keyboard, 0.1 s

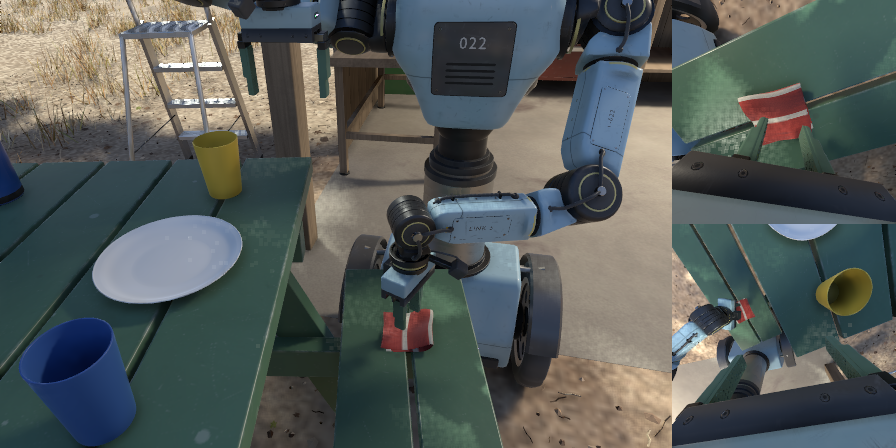R -88 218 733, 0 100 0, -96 0 27, 110. L 103 625 632, 1 100 1, -61 2 -80, 44. Camera 1114, -3 55 84, 100 5 0

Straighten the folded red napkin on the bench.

L> q1
